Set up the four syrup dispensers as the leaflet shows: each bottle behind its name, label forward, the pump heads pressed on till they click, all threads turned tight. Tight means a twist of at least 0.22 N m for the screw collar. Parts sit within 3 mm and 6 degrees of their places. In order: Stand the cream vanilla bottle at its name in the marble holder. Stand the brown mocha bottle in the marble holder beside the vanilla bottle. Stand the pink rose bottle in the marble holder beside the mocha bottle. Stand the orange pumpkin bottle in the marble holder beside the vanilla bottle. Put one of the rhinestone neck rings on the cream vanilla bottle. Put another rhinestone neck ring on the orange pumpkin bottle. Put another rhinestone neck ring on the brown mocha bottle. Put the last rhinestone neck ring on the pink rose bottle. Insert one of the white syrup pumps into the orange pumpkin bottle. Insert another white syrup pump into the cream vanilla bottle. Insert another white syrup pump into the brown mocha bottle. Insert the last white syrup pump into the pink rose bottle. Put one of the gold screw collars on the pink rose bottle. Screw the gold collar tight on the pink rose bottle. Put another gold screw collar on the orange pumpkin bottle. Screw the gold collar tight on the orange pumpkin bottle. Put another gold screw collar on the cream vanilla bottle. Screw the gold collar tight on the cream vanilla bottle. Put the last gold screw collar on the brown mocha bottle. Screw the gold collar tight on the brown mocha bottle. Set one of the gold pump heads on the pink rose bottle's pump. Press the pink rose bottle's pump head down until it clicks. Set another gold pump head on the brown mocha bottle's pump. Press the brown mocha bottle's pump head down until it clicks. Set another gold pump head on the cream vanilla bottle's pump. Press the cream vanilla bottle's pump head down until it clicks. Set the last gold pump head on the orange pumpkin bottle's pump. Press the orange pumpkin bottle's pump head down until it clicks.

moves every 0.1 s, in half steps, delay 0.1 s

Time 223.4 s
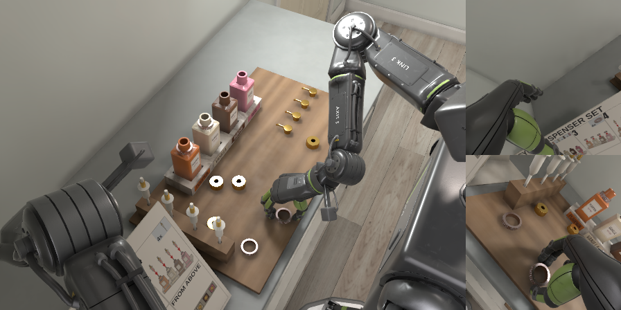C551 R531722385500600500402500522036t515522624i524573625m506573625r490540566l478539559e569642449 L447627313501600500586499449096t515512623i521394624m504394625r487393622l472396602e512597241

Rt500504499i500501500m500500499r500500499l501500499
Rt501510498i499500500m500499499r500500497l501500497
Rt501511498i499498499
Rt501510498i499495499m500495499r500500497l501500497
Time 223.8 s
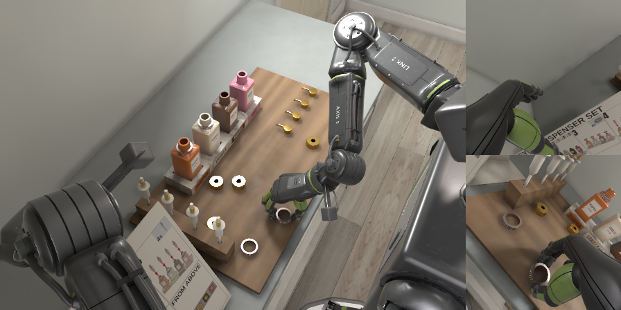C551 R531722385500600500402500522033t515524624i524572625m506573625r490540564l479539558e569642449 L447627313501600500586499449096t515512623i521394624m504394625r487393622l472396602e513597241

R500496503t500507499r500500497
R497480509t500505499i500496499l500500498
R492460520r500500497l500500498
R480450544m500496499l500500498e547444523
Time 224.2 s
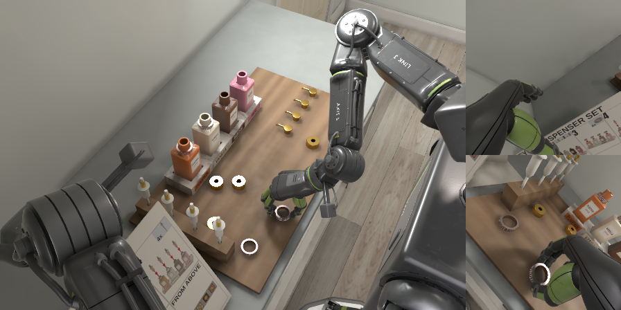C551 R530719387500600500402500522033t515524624i524571625m506572625r490540561l479539555e570641450 L447627313501600500586499449096t515512623i521394624m504394625r487393622l472396602e512597241

R468450569t500507499m500497499r500501498l500501498e567438528
R461450582e574446526
R460450583e568456518
R461450582i500498500r500501499l500501499e558462511
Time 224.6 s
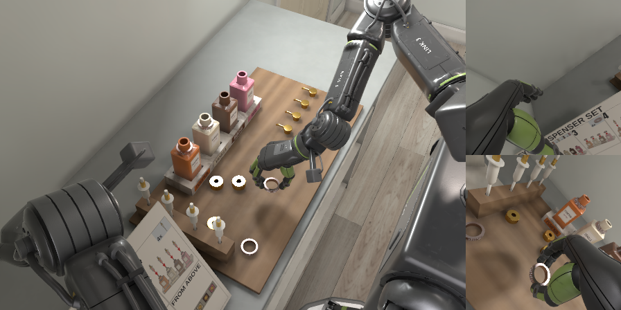C551 R522708402500600500402500522033t515524624i524571625m506572625r490541559l479540553e583629455 L447627313501600500586499449096t515512623i521394624m504394625r487393622l472396602e513597241

R461450579t501508498i500497500m500496499e548470507
R460448580t501509498r499501499l500501499e541474503
R460450580t501510498i499496499m500495499r499501499e537494507
R460450580501500501500r500501498
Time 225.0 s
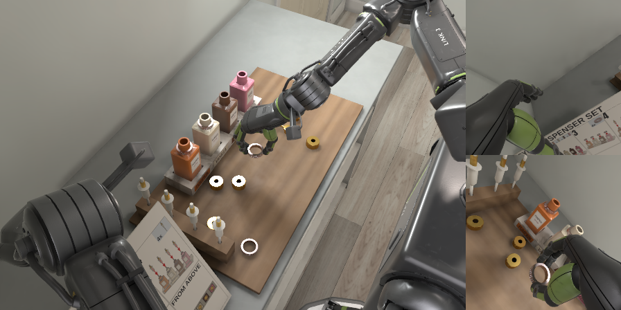C551 R513697420500600500402500522032t515524624i524571625m506572625r490542557l478541552e595622457 L447627313501600500586499449096t515512623i521394624m504394625r487393622l472396602e512597241

R461452582l500500499
R461450582r500501499
R461450582
R461450579
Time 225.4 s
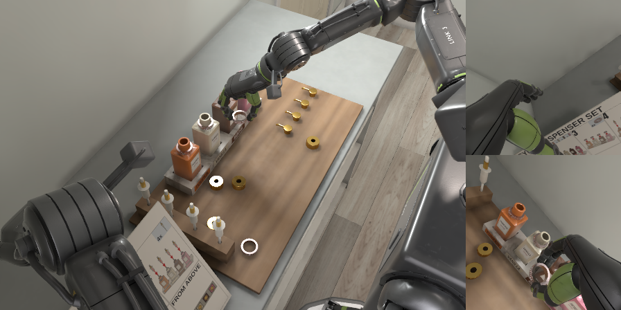C551 R505688436500600500402500522032t515524624i524571625m506572625r490543556l478542551e599621457 L447627313501600500586499449096t515512623i521394624m504394625r487393622l472396602e513597241

R462452575
R471462560e483494495
R481472543e483494495
R488480527e490496496
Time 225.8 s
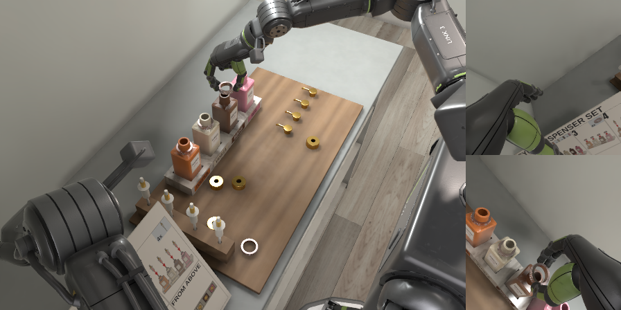C551 R496678453500600500402500522032t515524624i524571625m506572625r490543556l478542551e596620456 L447627313501600500586499449096t515512623i521394624m504394625r487393622l472396602e513597241

R495490514t500506499i500497500m500496499
R497494506l501500501
R501496501r500500501
R503498500
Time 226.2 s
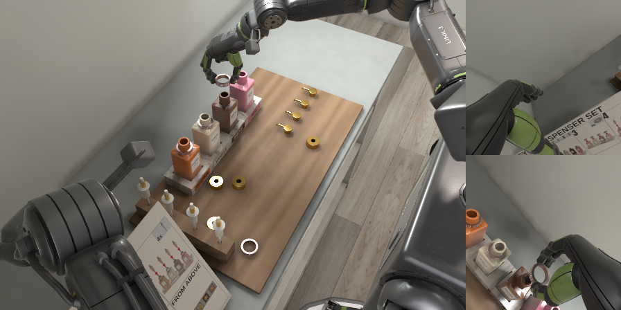C551 R494676456500600500402500522033t515524624i524571625m506572625r490543556l478542551e594619456 L447627313501600500586499449096t515512623i521394624m504394625r487393622l472396602e513597241

hold
R503500500499500501500
R504514498
R506528500
R506534500
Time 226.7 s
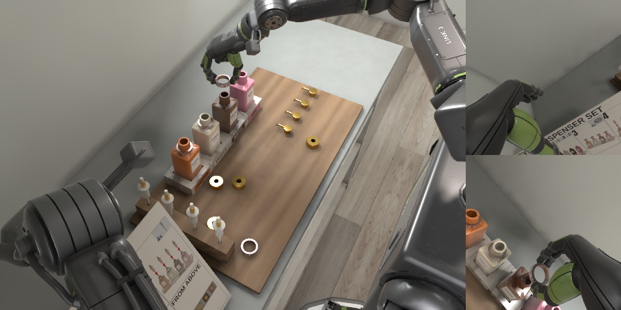C551 R494677456500600500402500522033t515524624i524571625m506572625r490543557l478542552e594620456 L447627313501600500586499449096t515512623i521394624m504394625r487393622l472396602e513597241

R504534498
R504526498
R503518500
R503514500
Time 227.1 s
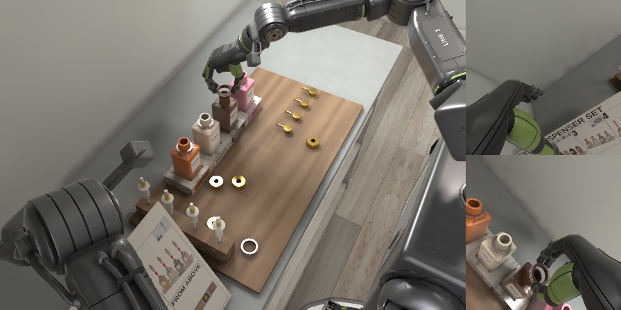C551 R495685456500600500402500522033t515524624i524571625m506572625r490543557l478542552e594623457 L447627313501600500586499449096t515512623i521394624m504394625r487393622l472396602e513597241

R503510500
R503504500
hold
hold
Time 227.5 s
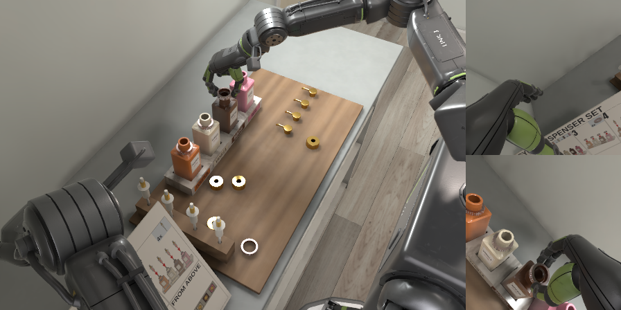C551 R495687456500600500402500522033t515524624i524571625m506572625r490543557l478542552e594624457 L447627313501600500586499449096t515512623i521394624m504394625r487393622l472396602e513597241

R501510499
R501520499
R503524500
R503520500e493502499
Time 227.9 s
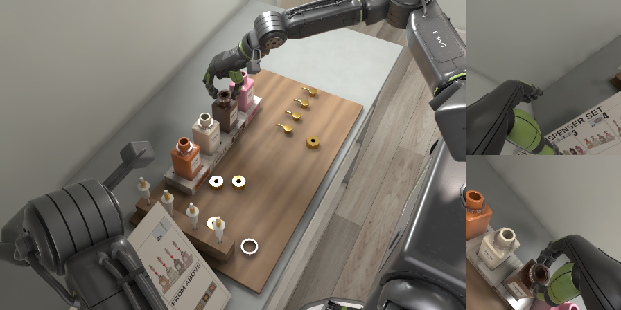C551 R495690456500600500402500522033t515524624i524571625m506572625r490543557l478542552e594625457 L447627313501600500586499449096t515512623i521394624m504394625r487393622l472396602e513597241

R503512500
hold
hold
hold
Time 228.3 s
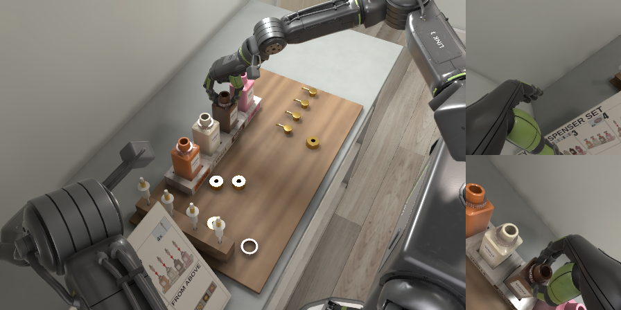C551 R495693456500600500402500522033t515524624i524571625m506572625r490543557l478542552e593626457 L447627313501600500586499449096t515512623i521394624m504394625r487393622l472396602e513597241

Rt500503500i500499500m500498500
Rt500499500i500499500m500499500
Rt500498500i500502500m500502500
R501494499t500496500i500504500m500504500
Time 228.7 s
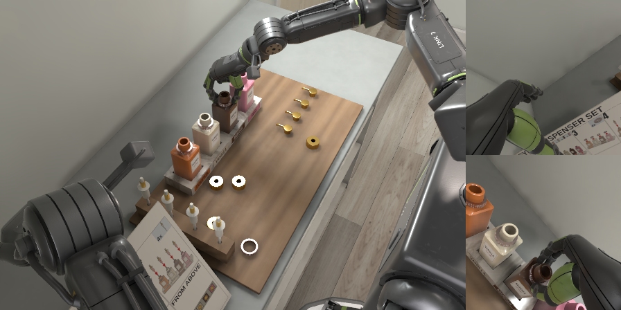C551 R495693456500600500402500522034t515523625i524571626m506573626r490543557l478542552e593626457 L447627313501600500586499449096t515512623i521394624m504394625r487393622l472396602e513597241

R501474499t500491500i500509500m500509500r500500502l500499502
R503450497500502500500t500493500i500507500m500505500r500498504l500498503
R505428489500508500500i500504500r500500504l501498503
R508420474500516500500t500497500i500503500m500502500r500498505l501498503
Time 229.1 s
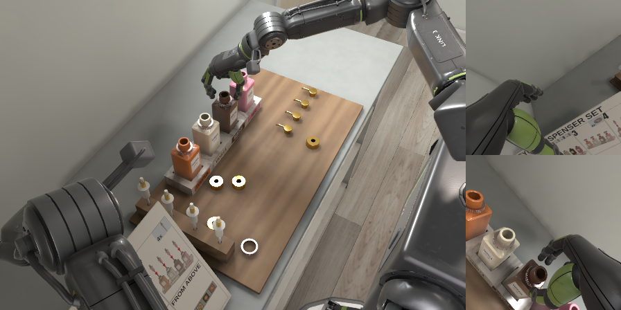C551 R495688456500600500403500522049t515515625i524579626m507580626r490542559l478540554e594624457 L447627313501600500586499449096t515512623i521394624m504394625r487393622l472396602e513597241

R511456445500520500500t500497500r500499504l501499503e497458486
R515504415501522499500r500498503l500500502
R516530405501520499500r500500502l500500502
R516540408500520500500r500500502
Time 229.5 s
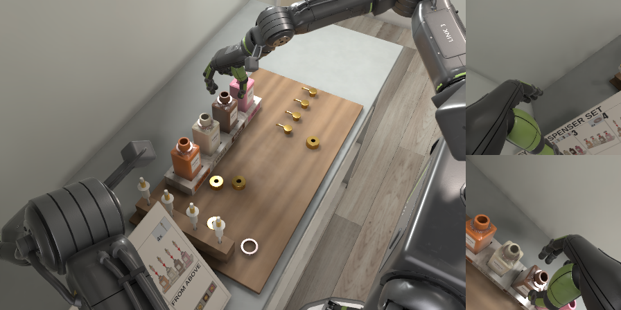C551 R497679444500600500407500536054t515512625i524582626m507581626r490540564l479539557e593616454 L447627313501600500586499449096t515512623i521394624m504394625r487393622l472396602e513597241

R517544409499520499500l500500502
R517542406499518499500
R517542406500518500500e437496471
R517542406500518500500e428498462
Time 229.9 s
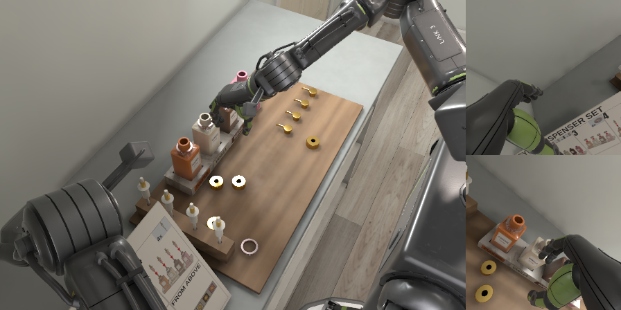C551 R500688424500600500413500549055t515512625i524582626m507582626r490540566l479539559e584615451 L447627313501600500586499449096t515512623i521394624m504394625r487393622l472396602e513597241

R516542408500520500500e423508460
R516542408500520500500e420514454
R517542409500518500500e418518444
R517542409499518499500e421524439
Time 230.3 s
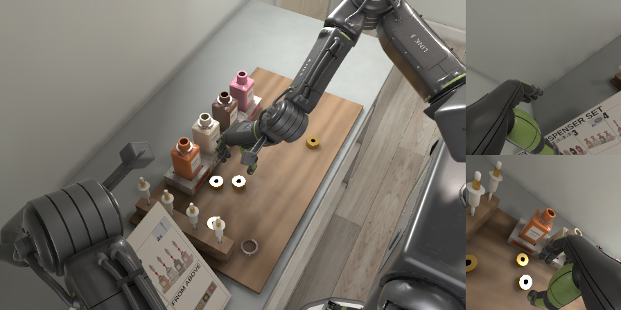C551 R503698403500600501421499561055t515512625i524582626m507582626r490540566l479539560e567616441 L447627312501600500586499449096t515512623i521394624m504394625r487393622l472396602e513597241

R517542409499518501500e423546441
R519542408500518500500e426564438
R517540409500518500500
R516538413500518500500
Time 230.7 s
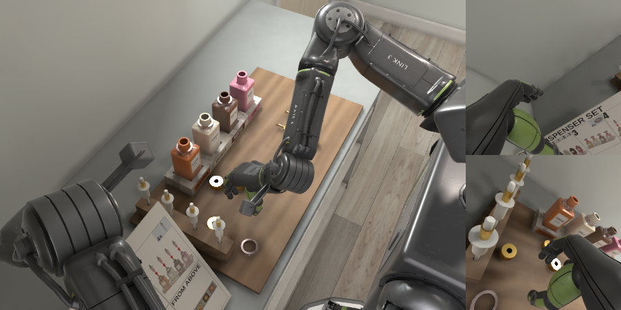C551 R506708382500600500430499571055t515512625i524582626m507582626r490540566l479539560e550625428 L447627312501600500586499449096t515512623i521394624m504394625r487393622l472396602e513597241

R512530432500514500500e459552445
R510520454500508500500e476554467
R508512474499506501500e488542483
R505506486e494530492
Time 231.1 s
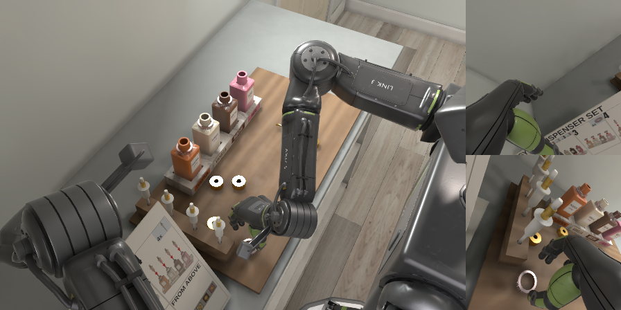C551 R509715367500600501438499578055t515512625i524582626m507582626r490540566l479539560e540637415 L447627312501600500586499449096t515512623i521394624m504394625r487393622l472396602e513597241

R503502494
hold
R503498500
R503498500500500500500
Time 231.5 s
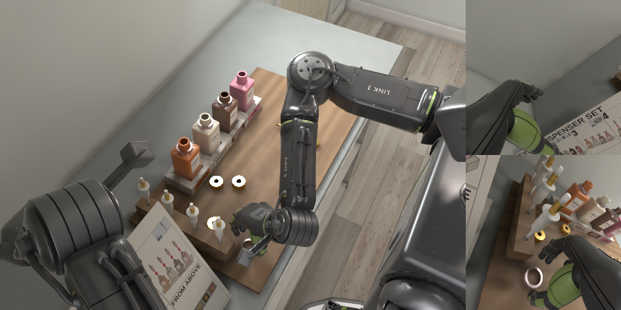C551 R509716365499600500439499579055t515512625i524582626m507582626r490540566l479539560e539641414 L447627313501600500586499449096t515512623i521394624m504394625r487393622l472396602e513597241

Rm500499500
R503510500t500505500i499497500m500497500r500500499l500500499e499522501
R503522500t500503500r500499500l501500500e503544508
R503526500t500504500r500500499e503544506
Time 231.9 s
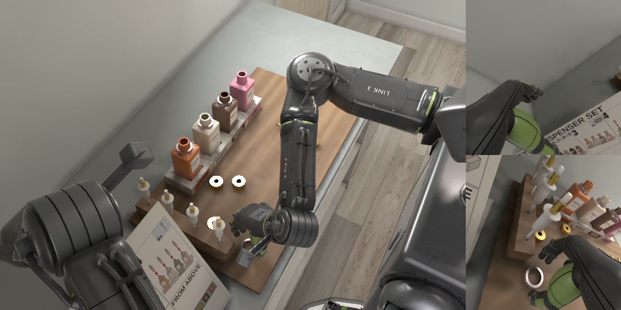C551 R509717364499600500439500579053t515513625i524581626m507581626r490540566l478539559e539643414 L447627312501600500586499449096t515512623i521394624m504394625r487393622l472396602e513597241

R503522500500500500500t500504500i500495500m500495500r500500501e503536503
R501512501t500511500i500488500m500488500e503528500
Rt500511500i500488500m500488500e503518503
R503500500t500504499i500498499m500498499r500500499e504520504
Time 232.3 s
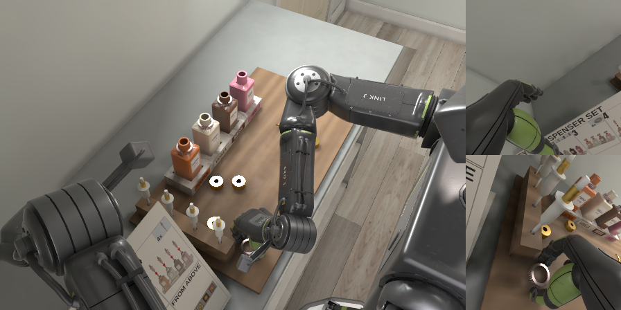C551 R509721364500600500439500579041t515518625i523575626m507574626r490540566l479539560e540651415 L447627313501600500586499449096t515512623i521394624m504394625r487393622l472396602e513597241

Rt501509498i500499499m500498498r500500497l500501498e504520504
Rt501511497i500497499m499496498l500500497
R501500501500500500500r500500497
Rm500495499r500500497l501500497
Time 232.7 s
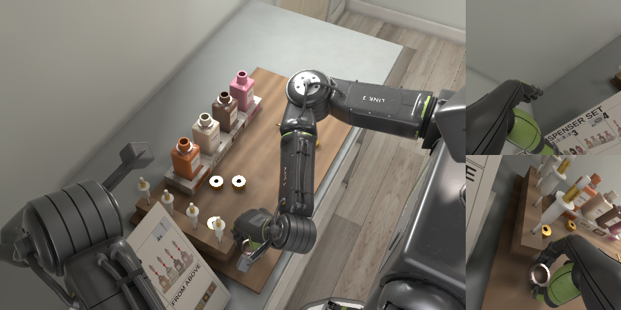C551 R509722364500600500439500579033t515522624i524570625m506571625r490540564l479539558e541654416 L447627313501600500586499449096t515512623i521394624m504394625r487393622l472396602e513597241

R503494500r500500497
R504474501m500495499r500500497l501501498e497478500
R502450507500498500500t500507499r500500497l500500498e499458507
R501432528500496500500t500505499i499497499m500496499l500500498e512448534
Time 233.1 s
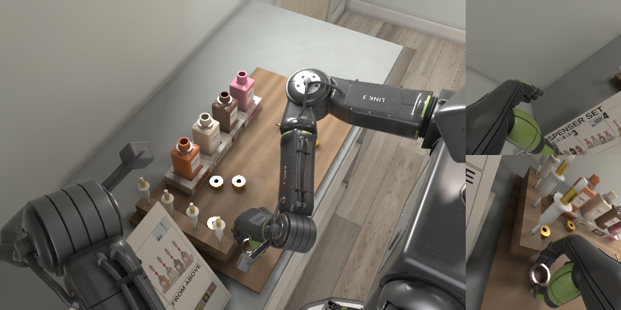C551 R509720364500600500439500579033t515523624i524570625m506571625r490540561l479539555e541652416 L447627313501600500586499449096t515512623i521394624m504394625r487393622l472396602e513597241

R503426555500496500500r500501498l500501498e528446554 Le500498500
R502440579500494500500t500506499e544454572
R500460593500494500500i500498500e556464578
R500468599500496500500r499501499l500501500
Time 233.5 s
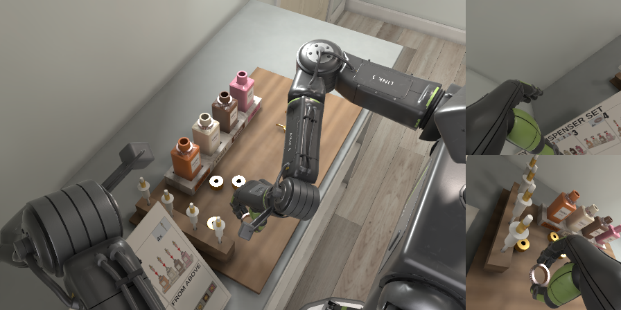C551 R509705375500600500436500577033t515522624i523570625m507571625r491541558l479540552e547641427 L447627312501600500586499449096t515512623i521394624m504394625r487393622l472396602e513596241

R500468599500496500500t501508499i500497500
R500468599500494500500t501509499m500495499r499501499l500501499
R500470596500494500500t501510498i499496499r500501499
R498468598500496500500l500500499
